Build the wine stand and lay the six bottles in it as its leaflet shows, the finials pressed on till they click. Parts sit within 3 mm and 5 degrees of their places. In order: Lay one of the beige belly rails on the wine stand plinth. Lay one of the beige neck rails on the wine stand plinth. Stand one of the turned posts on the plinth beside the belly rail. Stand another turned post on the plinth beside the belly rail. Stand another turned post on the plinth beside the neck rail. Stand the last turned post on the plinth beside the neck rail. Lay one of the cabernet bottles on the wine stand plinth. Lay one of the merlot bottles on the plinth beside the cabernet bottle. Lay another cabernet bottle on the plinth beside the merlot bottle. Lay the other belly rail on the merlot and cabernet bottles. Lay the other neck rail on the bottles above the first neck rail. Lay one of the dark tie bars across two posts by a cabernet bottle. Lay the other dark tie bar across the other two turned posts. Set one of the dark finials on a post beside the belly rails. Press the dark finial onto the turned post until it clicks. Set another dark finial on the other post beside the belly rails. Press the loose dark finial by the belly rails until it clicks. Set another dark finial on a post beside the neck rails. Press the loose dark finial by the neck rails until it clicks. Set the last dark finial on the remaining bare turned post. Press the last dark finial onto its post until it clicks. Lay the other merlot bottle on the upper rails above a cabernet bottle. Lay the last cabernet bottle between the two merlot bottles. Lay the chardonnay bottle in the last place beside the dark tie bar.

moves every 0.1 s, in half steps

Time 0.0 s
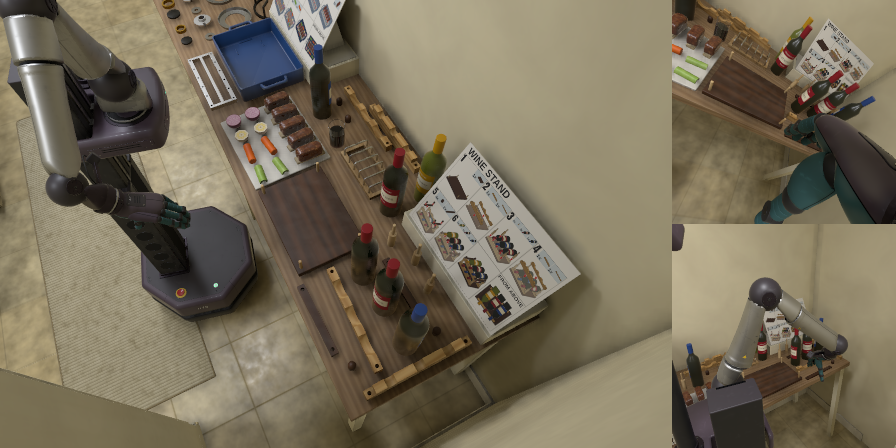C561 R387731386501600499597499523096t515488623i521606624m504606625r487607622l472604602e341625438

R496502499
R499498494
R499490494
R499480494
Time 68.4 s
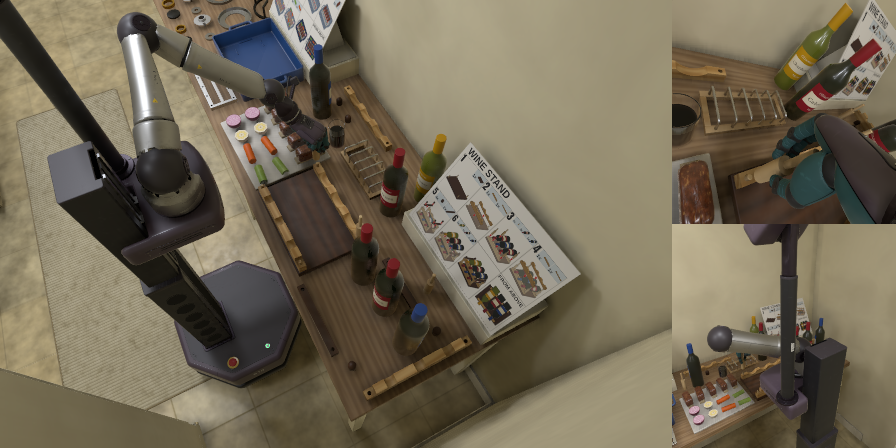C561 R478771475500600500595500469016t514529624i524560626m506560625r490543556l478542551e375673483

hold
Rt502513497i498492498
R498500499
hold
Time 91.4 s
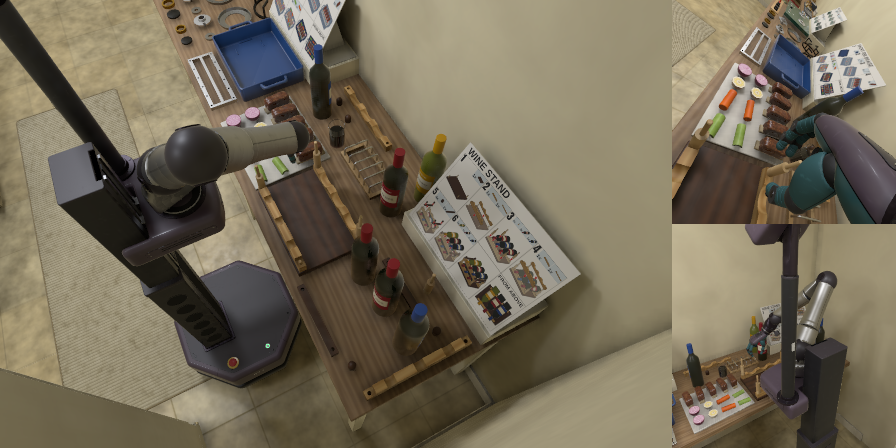C561 R464747451504600506478495597042t515518624i524575625m506575625r490541566l479539560e439640364

R590482469501548508500
R586486464500550507500
R581486460501550506500
R577488455501550506500
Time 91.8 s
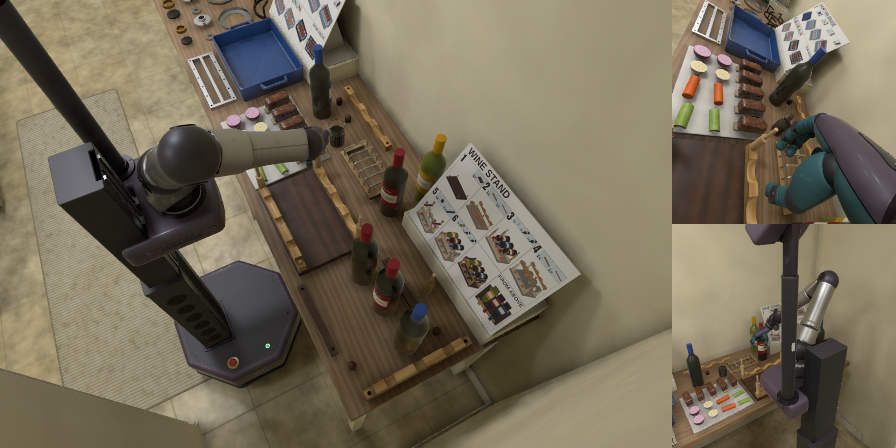C561 R478745445501600506506494600042t515518624i524575625m506575625r490541566l479539560e436639363

R574490453501550506500
R572492449501550506500
R570494447501550506500
R570496445501548506500
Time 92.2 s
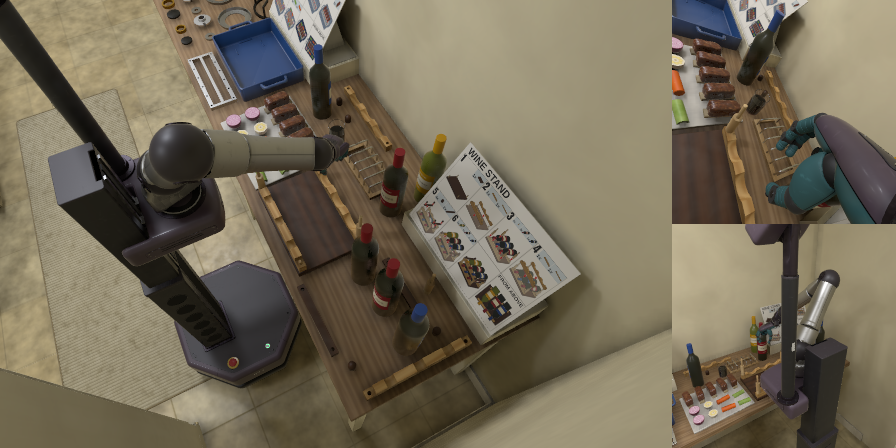C561 R490744437498600506534494594042t515518624i524575625m506575625r490541566l479539560e434637363

R568496443501548506500
R565496441501548506500
R565496438501550506500
R563498437501550506500
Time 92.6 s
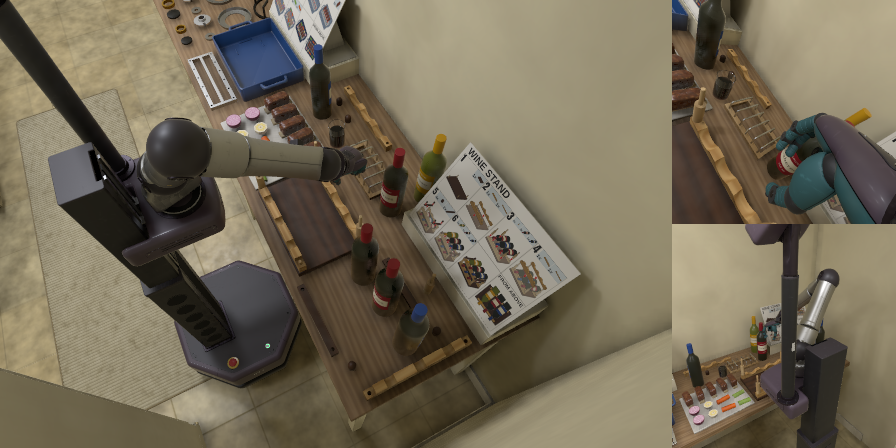C561 R502744427497600508559496580042t515518624i524575625m506575625r490541566l479539560e433636364

R563500437499550504500
R560502438499550504500
R560500438499550504500
R560502438499550504500
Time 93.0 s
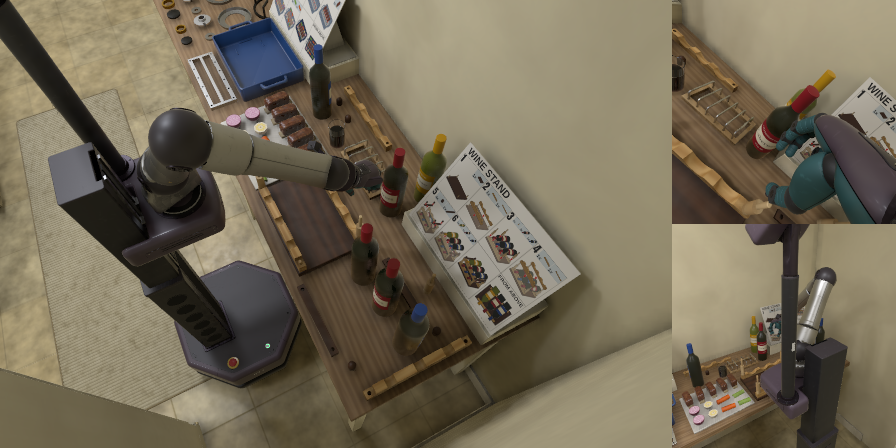C561 R512744417496600509580498560042t515518624i524575625m506575625r490541566l479539560e433634368

R560502438499548504500
R559504439499548504500
R558506441499550504500
R557508442498550503500
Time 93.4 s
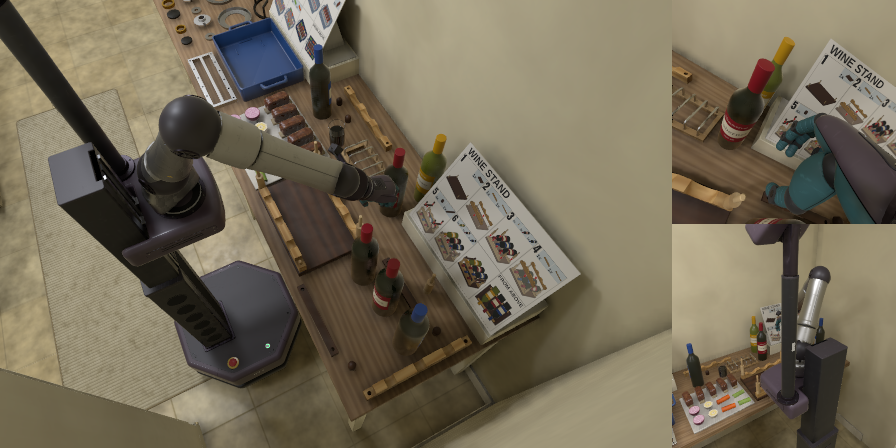C561 R522745407495599510593501536042t515518624i524575625m506575625r490541566l479539560e437634374

R557508442498550503500
R554510443496550502500
R554512443496550502500
R553514444496550502500
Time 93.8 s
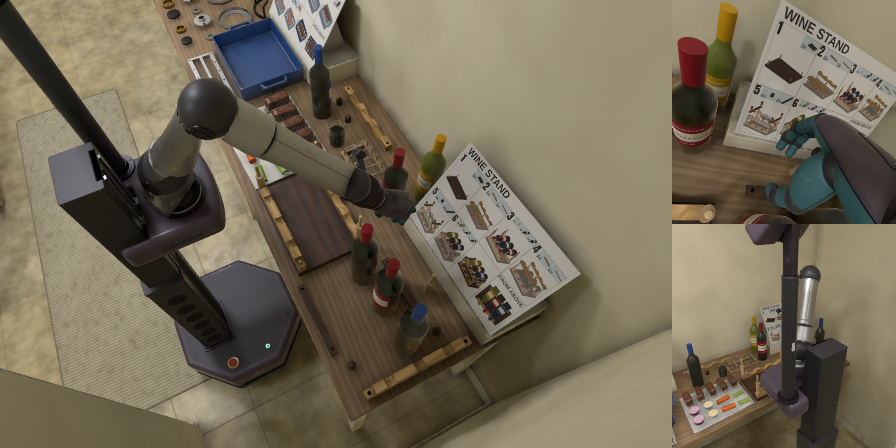C561 R532748397496599510600503508042t515518624i524575625m506575625r490541566l479539560e442634384

R552516446496550502500
R550520448496550502500
R549522449494550501500
R548524451494548501500
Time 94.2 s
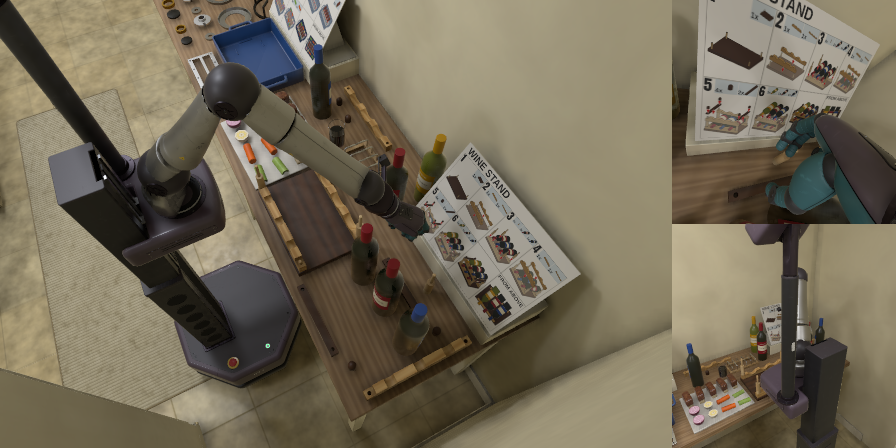C561 R541751389497600509598505479042t515518624i524575625m506575625r490541566l479539560e450637397

R547524453493548500500
R545528451493550500500
R546530454493550500500
R545534456493550500500
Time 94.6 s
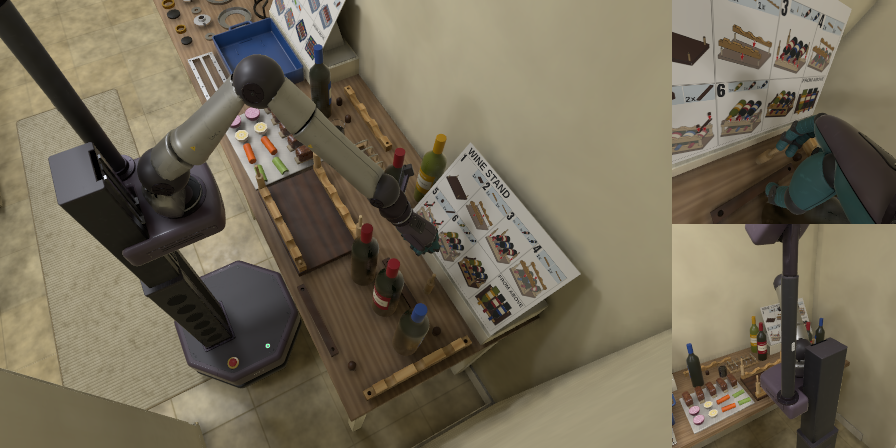C561 R549756381499600507588504452042t515518624i524575625m506575625r490541566l479539560e459646413

R545538456491548499500e556604600
R545544456491548499500e556618590
R545550456493548500500e553630573
R543564457493548500500e551638552
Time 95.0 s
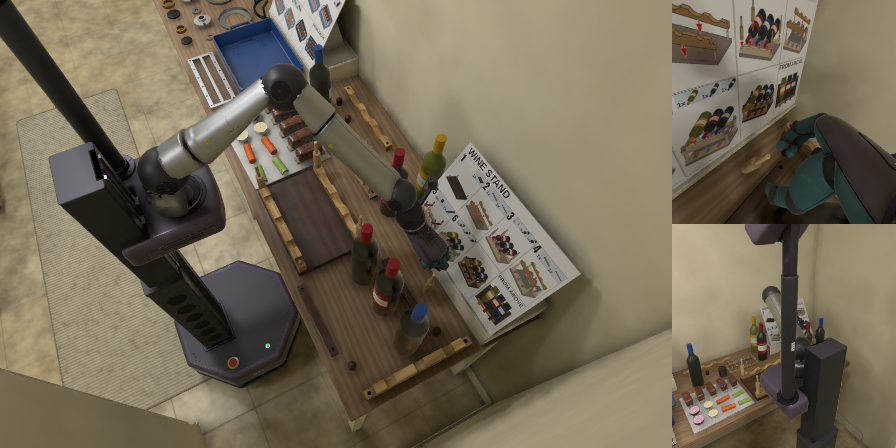C561 R557764373500600503571502430042t515518624i524575625m506575625r490541566l479539560e468664427

R539578459493546500500
R530580470494536501500
R517570480496522499500
R507546490
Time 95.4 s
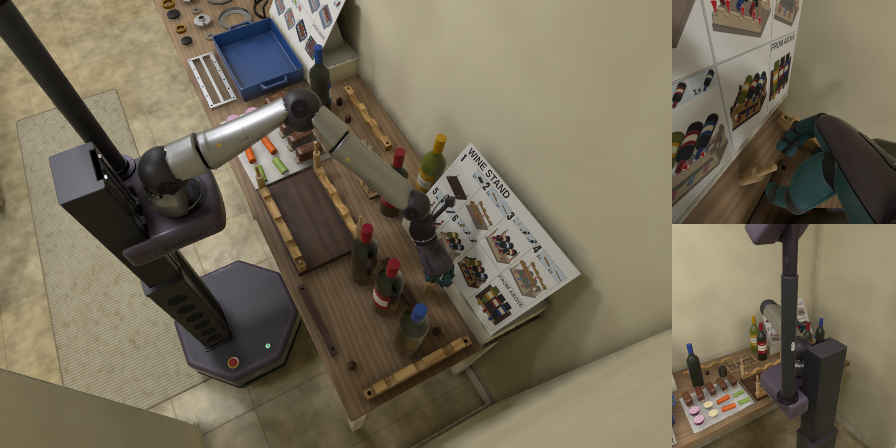C561 R562776368500600500557500418042t515518624i524575625m506575625r490541566l479539560e475684431

R499522494498504499500
R498506499500502500500
hold
R498500499
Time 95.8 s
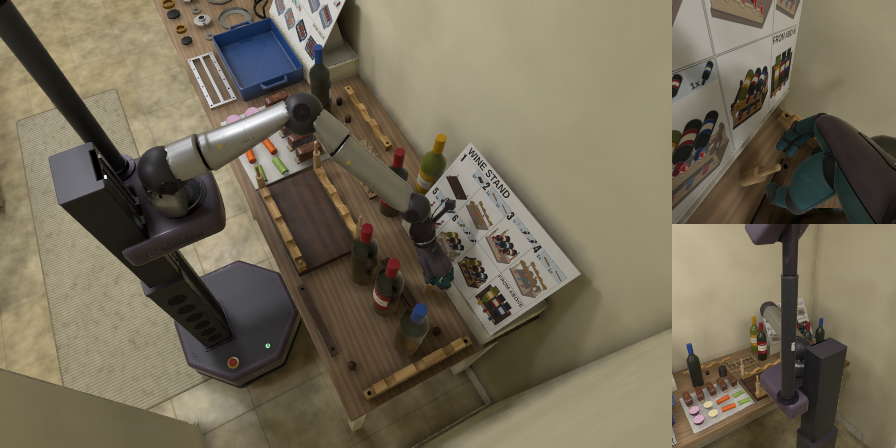C561 R562778368500600500556500417042t515518624i524575625m506575625r490541566l479539560e476687431

hold
hold
R498510499
R498526499
R500550497
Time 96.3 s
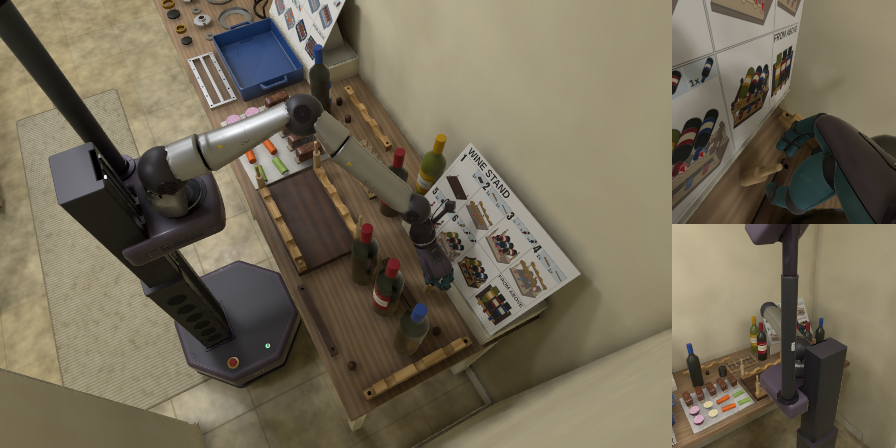C561 R562780368500600500556500417042t515518624i524575625m506575625r490541566l479539560e476688430

R500566497
R498572499
R498564499501500498500
R497550500
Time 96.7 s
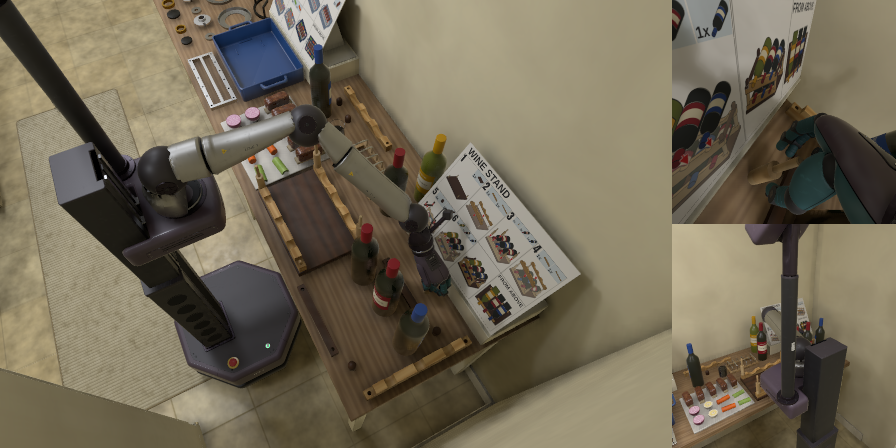C561 R562791368500600500556500417042t515518624i524575625m506575625r490541566l479539560e478696429

R496538499
R497522500
R498510499
hold
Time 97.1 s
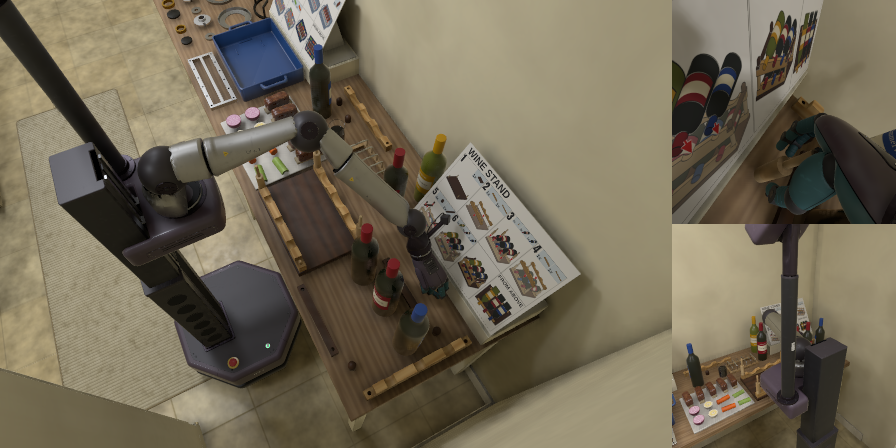C561 R562796368500600500556500417042t515518624i524575625m506575625r490541566l479539560e478700428

hold
hold
Rt500505500i500495500m500496501
hold
Rt500505500i500495500m500495500
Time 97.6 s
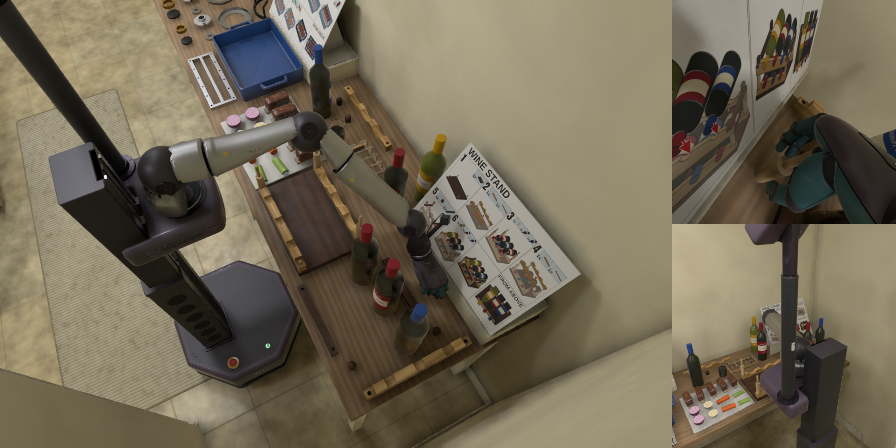C561 R562796367500600500556500417035t515522624i524572625m506572626r490541566l479539560e478700428

Rt500504500i500495500m500494500
Rt500503500i500495500m500494500
Rt500504500i500495500m500495500
Rt500504500i500495500m500494500
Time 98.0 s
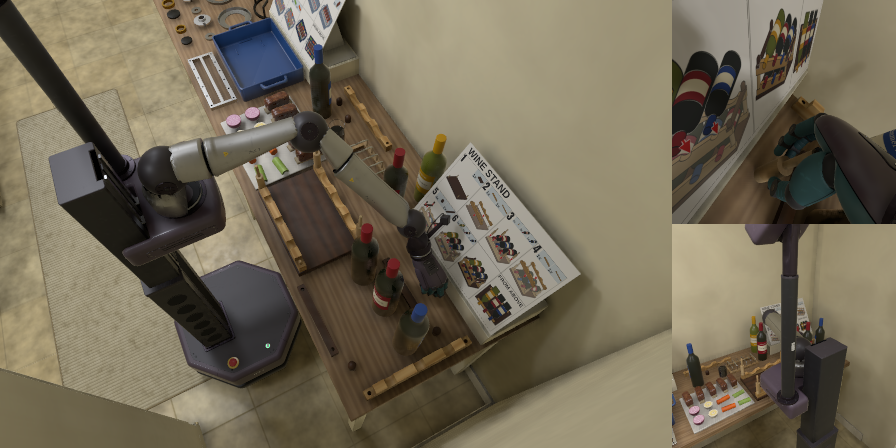C561 R562796367500600500556500417024t515526624i524566625m506565626r490541566l479539560e478700428

Rt500504500i500495500m500494500
Rt500504500i500494500m500494500
Rt500499500i500494500m500500499
Rt500505498i499498499m500498498
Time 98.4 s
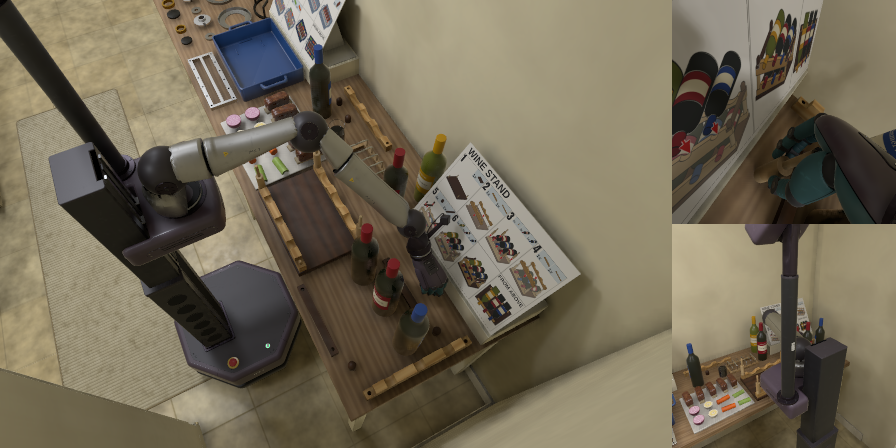C561 R562796367500600500556500417019t515527625i524560626m506561626r490541566l479539560e478700428

Rt501512497i499497498m500495498r500500498l500500498
Rt501513497r500500497
Rl501500497
Ri499495499m499494498r500500497
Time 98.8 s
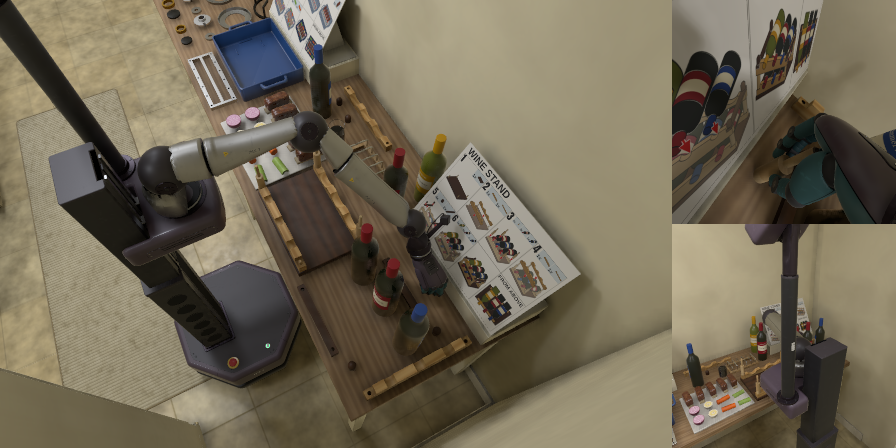C561 R562796367500600500556500417017t515529624i524561625m507561626r490540563l479539557e478700428

Rr500500497l501501497
Rr500500497
Ri499495498m500494497r500500497l500500498
Rt501511497l500500498
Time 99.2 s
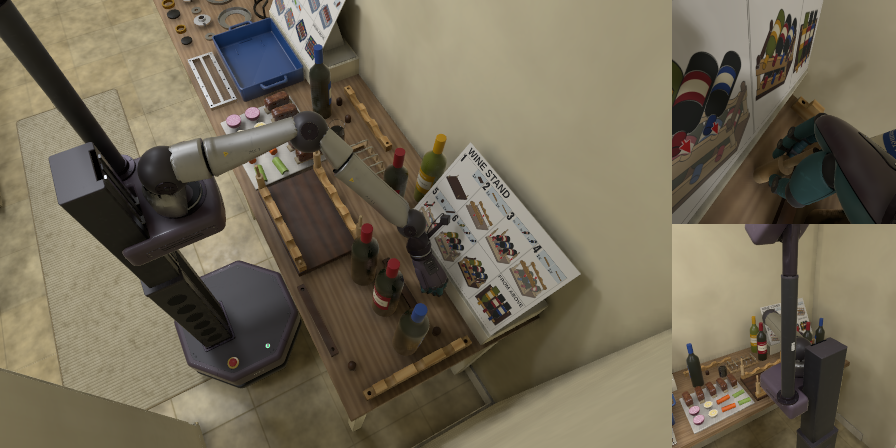C561 R562796367500600500556500417017t515529624i524561626m506560625r491540560l479540554e478700428

R497490500t501512497i499494498r499501497l500500498
R497472500l500501498
R496452502
R494436505r500501499l500501499
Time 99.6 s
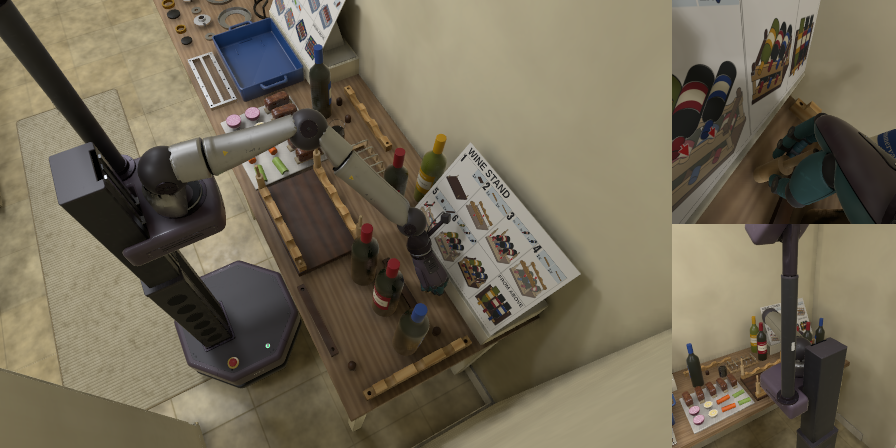C561 R562793368500600500555500417017t515529624i524561625m506560625r490541557l479540552e478697428

R482418514t501513496l500501499
R466402527499500502500m500494497r500502499
R449388539500502503500
R439382550499502504500
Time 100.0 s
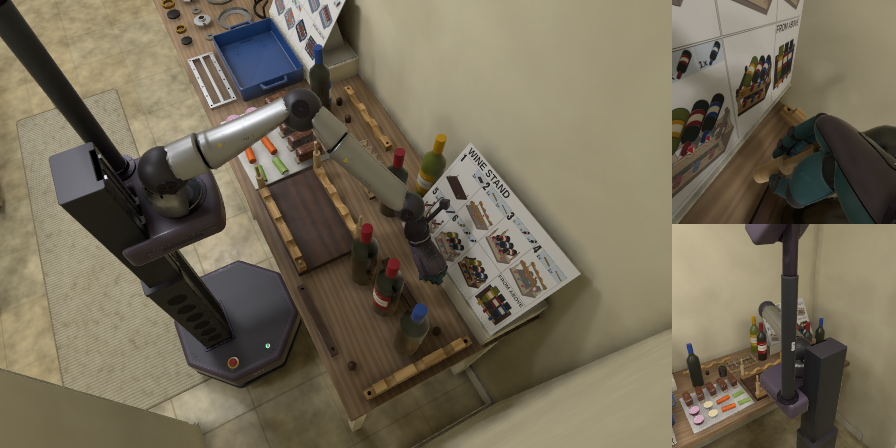C561 R558778371500600500555500417017t515529624i524561625m506560625r490543556l478541551e474684434

R435382552t501514496i498493498m499493497e438406564
R431384554499502504500
R430386553
R428386554502504504500
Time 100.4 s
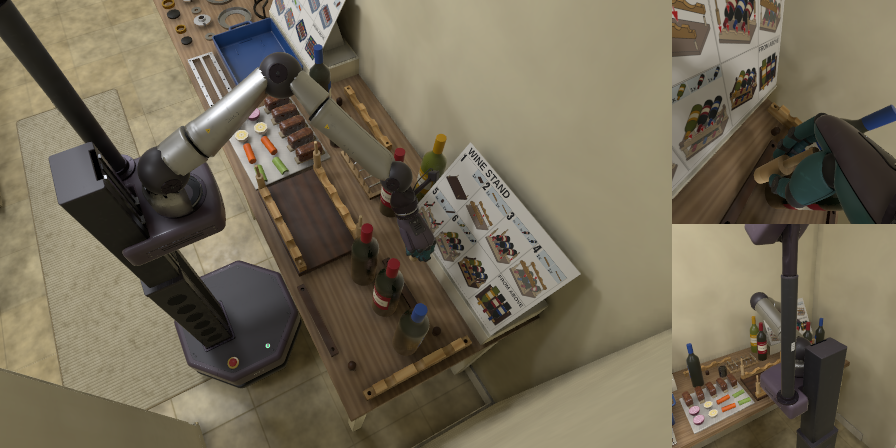C561 R547759380499600500555501416016t515529624i523561626m506560625r490543556l478541551e463668444

R426388555502506504500
R422392557504510505500
R414398556505514504500
R409404557509518501500
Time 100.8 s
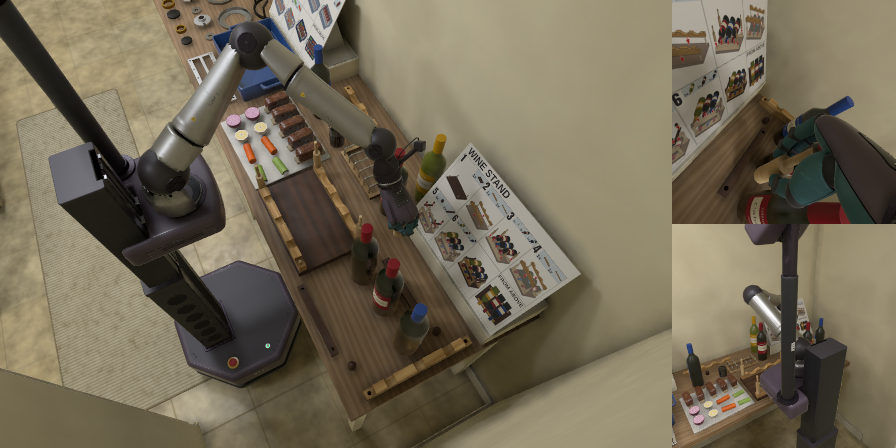C561 R535741389497600502551503414016t515529624i523561626m506560625r490543556l478541551e448655452

R397420553512524501500
R384440547514530501500e397454536
R372468530513532499500
R363492511508528499500
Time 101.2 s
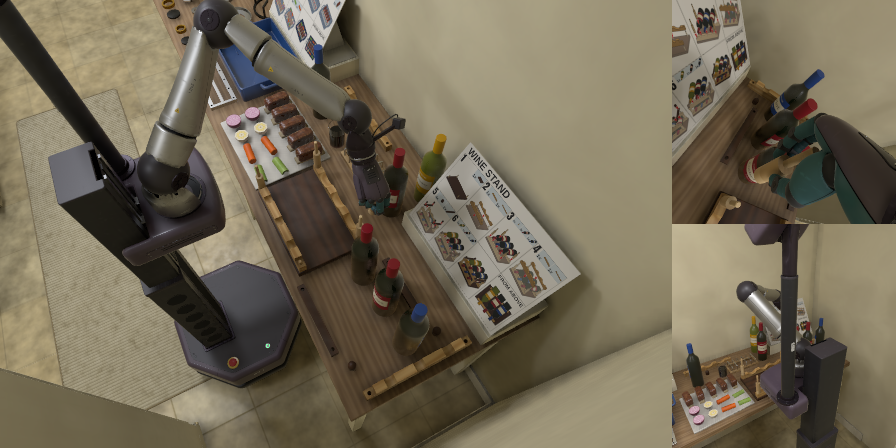C561 R517730398499600509537509408016t515529624i523561626m506560625r490543556l478541551e431646458

R361514490503524500500
R363528474497518500500t500514496
R368540463492514501500
R372548459489510502500
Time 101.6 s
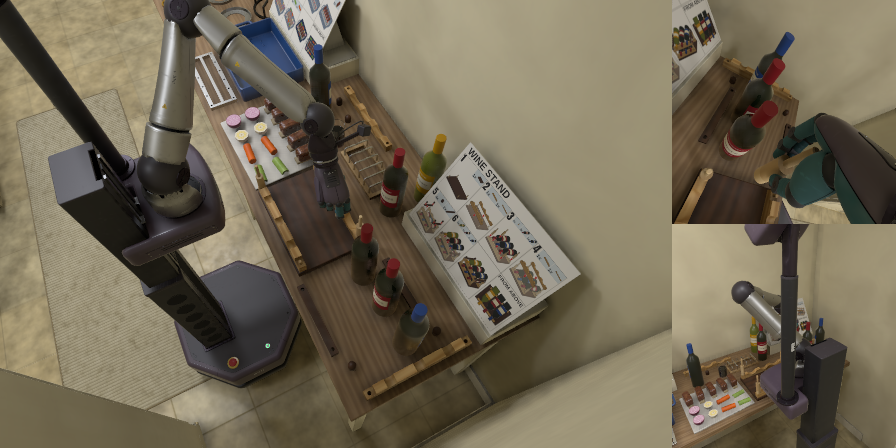C561 R494733396501600509526508404016t515529624i523561625m506560625r490543556l478541551e417643462

R379562456489508502500
R387576458490508500500
R402592461492506501500
R418608467492506501500
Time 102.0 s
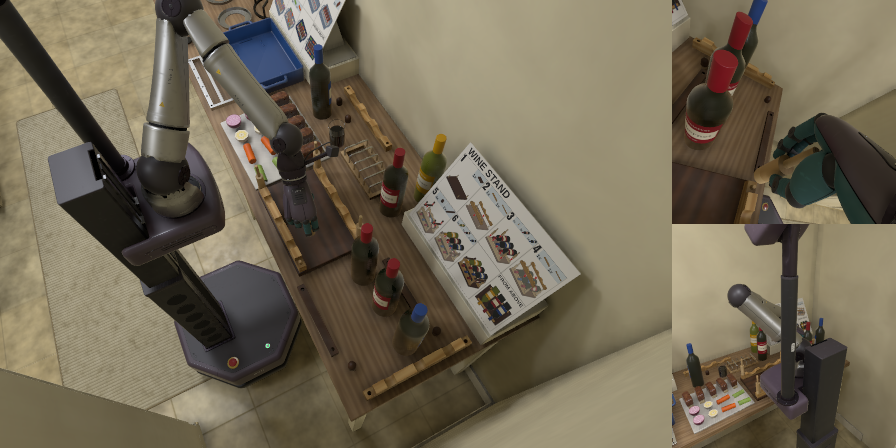C561 R476745389501600503522503403016t515529624i523561625m506560625r490543556l478541551e413645465

R437620474
R455628480
R472618487
R483596493500502500500
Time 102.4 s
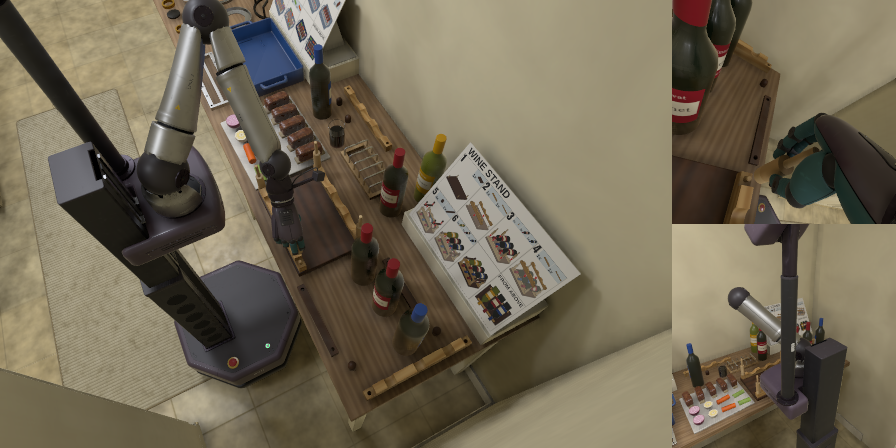C561 R467766385500600500520500402016t515529624i523561625m506560625r490543556l478541551e427652466

R492564497
R496534499
hold
hold
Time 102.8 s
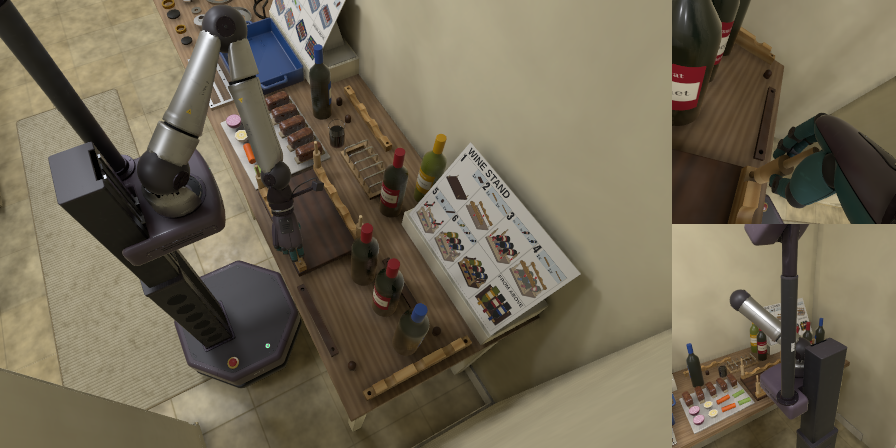C561 R466774385500600500520500402016t515529624i523561625m506560625r490543556l478541551e434657465

R500500497
hold
R500500497
R500504497
R501508496498500499500
R501512496497500498500
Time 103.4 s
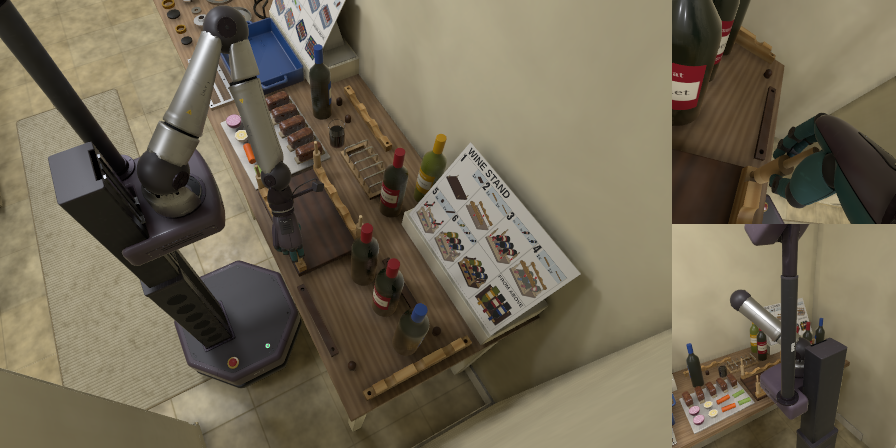C561 R466775385500600500520500402016t515529624i523561625m506560625r490543556l478541551e435657465

R501514496t500513496
R501514496497498498500
R501514496
R501514496497500498500
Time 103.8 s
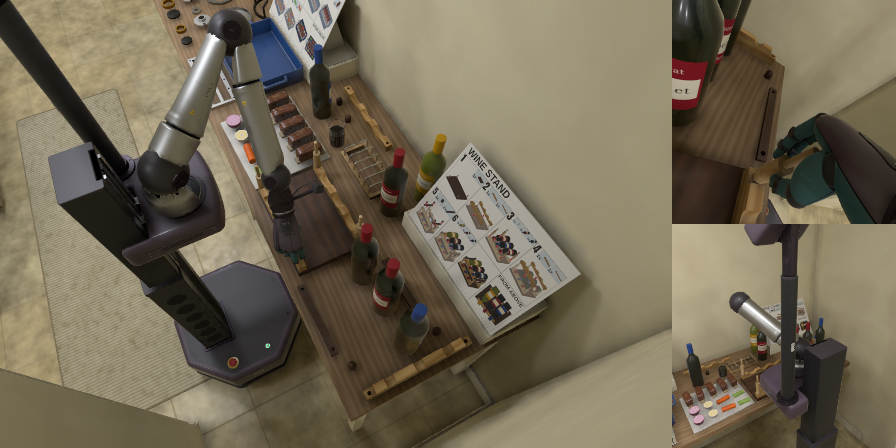C561 R467777385501600498520498402016t514529624i523561625m506560625r490543556l478541551e436660466

R501514496
R500514497
R500514497
R500516497
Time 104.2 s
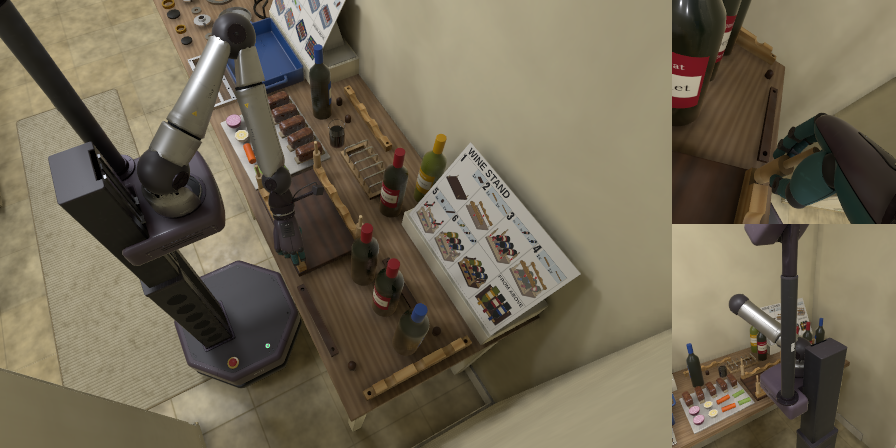C561 R467779385502600497520497402016t514529624i523561625m506560625r490543556l478541551e437663467

R500516497
R500514497
R498512499
R498510499
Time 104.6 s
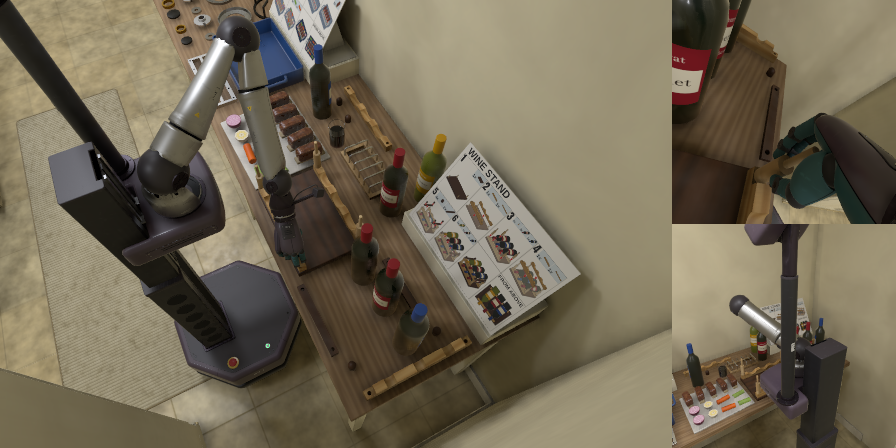C561 R467782385502600497520497402016t514529624i523561625m506560625r490543556l478541551e439665467

hold
hold
hold
R500500497
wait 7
Rt501510498i499495498m500495498
Rt500503499i500498499m500498499
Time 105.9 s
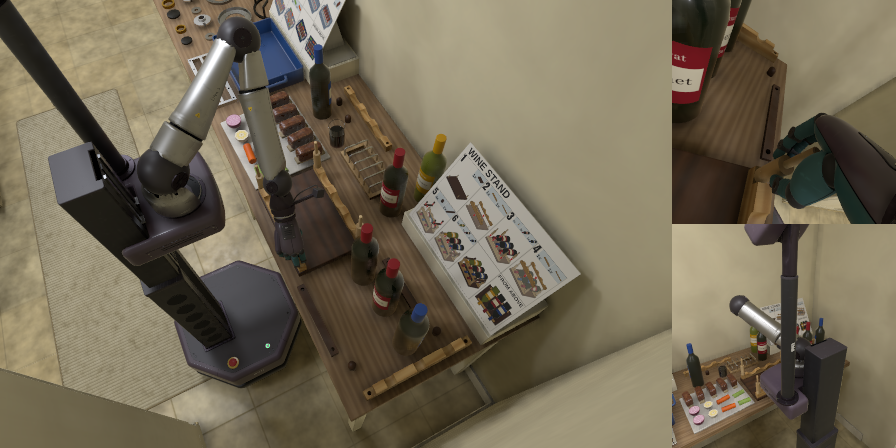C561 R467782385502600497520497402017t514529624i523561625m506560625r490543556l478541551e440665467

Rt500499500i500501500m500501500
Rt500497500i500503500m500503500
Rt500496500i500505500m500505500
Rt501489500i500513500m500514500r500498504l500500503
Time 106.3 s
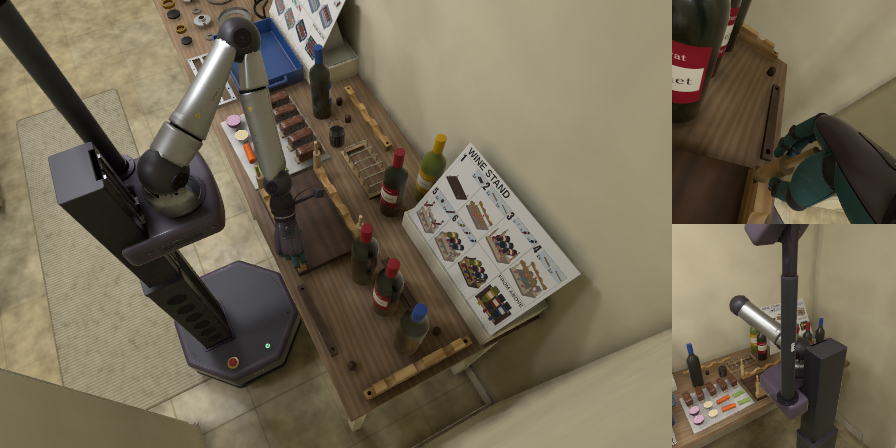C561 R467783385502600497520497402026t514524624i523565625m506565625r490543556l478541551e440665467

Rt501493500i500511500m500511500r500499503l500499503
Rt501497500i500506500r500498506l501498506
Rm501501500r500500504l500499503
Rr500500504l500500503
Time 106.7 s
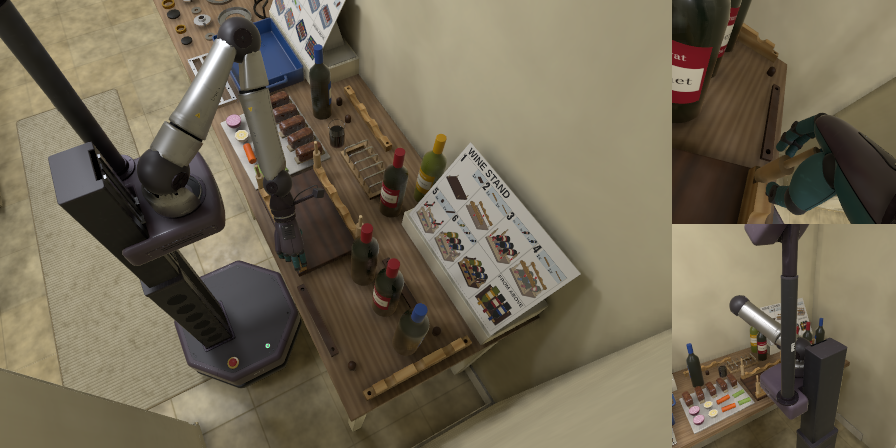C561 R467783385502600497520497402040t515519624i523574625m506574625r490541562l478540557e440665467

Rr500500502l500500502
Rr500500502
Rr500500502
Rl501500501
Rr500499501
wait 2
R500486497
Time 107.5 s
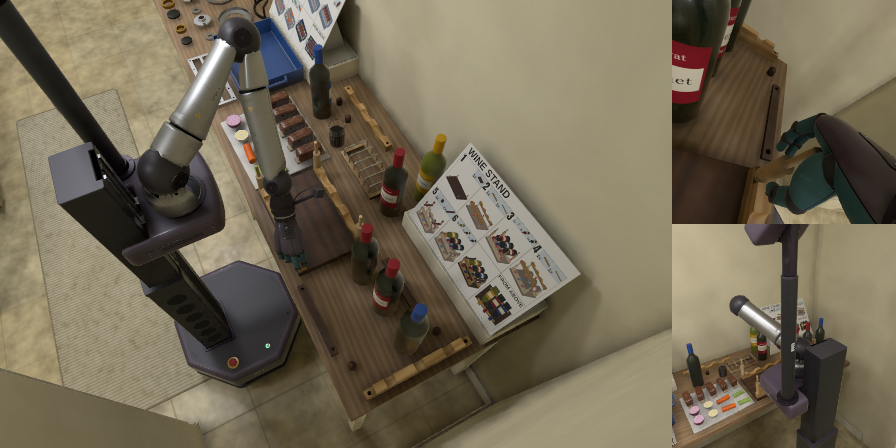C561 R467782385502600497520497402040t515519624i523574625m507574625r490540566l479540559e440665467

R498470496
R497446498
R498426499
R498410499
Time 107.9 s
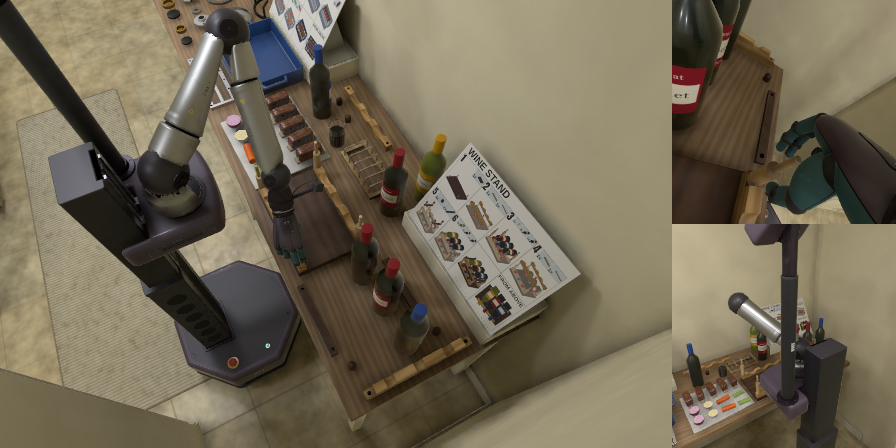C561 R467773385502600497520497402040t515519624i523574625m507574625r490540566l479540559e434660468

R500404497
R500418497
R500438497
R498462496
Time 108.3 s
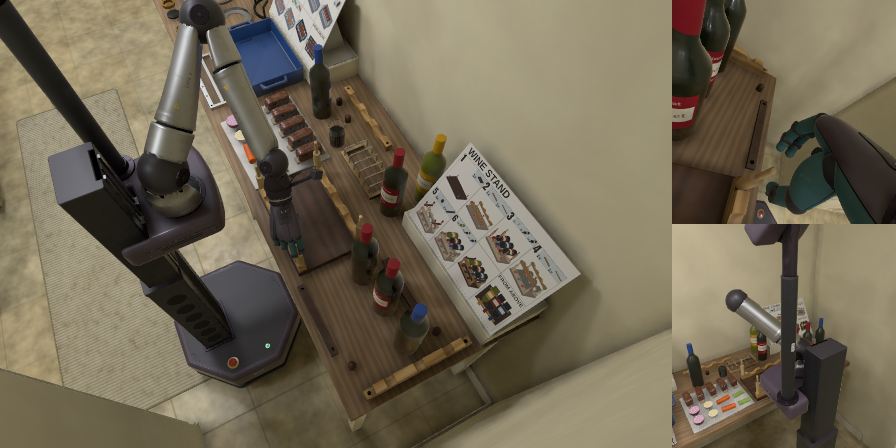C561 R467760385502600497520497402040t515519624i523574625m507574625r490540566l479540559e422653469

hold
hold
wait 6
Rt500499501i500502501m500501501
Rt500493502i500510502m500506502r500499505l500499501
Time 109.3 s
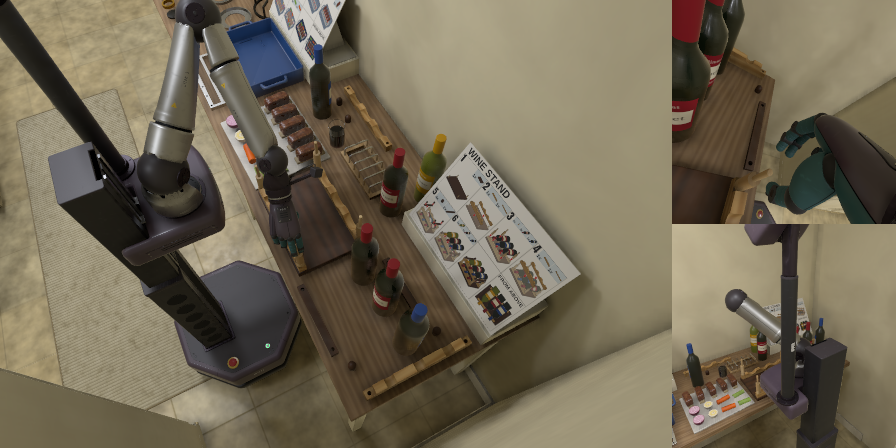C561 R467759384502600497520497402041t515519624i523575626m507574625r490540566l479540559e420652469

R500500497t500482502i499517502m499516502r499501525l501497515
Rt500474499i498524499m498524501r497526549l499509538
Rt500477497i498521497m498523499r497557548l493542546
Rm498516498r499556527l491562526
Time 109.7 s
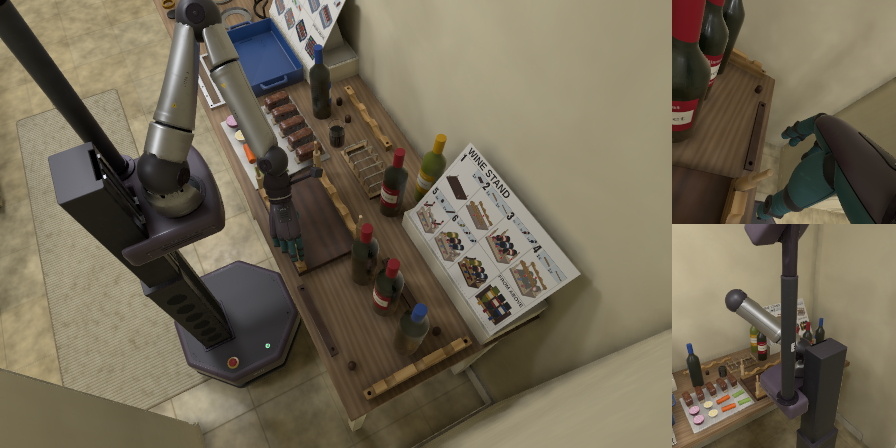C561 R467759385502600497520497402092t515493625i522601626m505599627r488566618l477551601e420652469

R498500496r500538505l495549504
Rr500518498l499525493
Rl501510495
Rl500505497
